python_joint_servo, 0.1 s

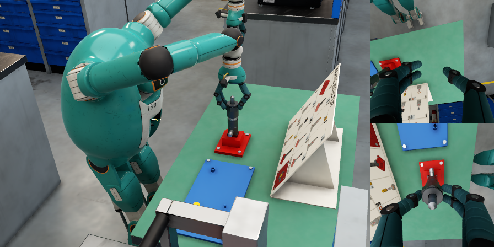R joints 118 43 -91 91 -66 82 71, 452 -42 1069, 1 -2 -100, -100 4 -1, 35, tips 0 -26 145, 12 26 146, -12 26 146. L joints 122 78 -88 108 -60 94 130, 394 232 1156, 0 -1 -100, 25 97 -1, 42, tips 0 30 146, 12 -29 147, -12 -30 147. Torso joints 483. Base. Camera 787 -1260 1849, -32 76 -56, 94 34 -7
right.servo_j([2.060, 0.755, -1.594, 1.592, -1.156, 1.434, 1.240])
right.gripper.move(0.035)
right.move_thumb(0.000, -0.026, 0.145)
right.move_index(0.012, 0.026, 0.146)
right.move_middle(-0.012, 0.026, 0.146)
left.servo_j([2.129, 1.366, -1.541, 1.893, -1.055, 1.635, 2.272])
left.gripper.move(0.042)
left.move_thumb(0.000, 0.030, 0.146)
left.move_index(0.012, -0.029, 0.147)
left.move_middle(-0.012, -0.030, 0.147)
torso.move(0.483)
base.move(0.000, 0.000, 0.000)

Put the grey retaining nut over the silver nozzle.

right.servo_j([2.101, 0.756, -1.652, 1.596, -1.118, 1.392, 1.672])
right.gripper.move(0.020)
right.move_thumb(0.000, -0.001, 0.136)
right.move_index(0.012, 0.006, 0.140)
right.move_middle(-0.012, 0.006, 0.140)
left.move_index(0.012, -0.028, 0.147)
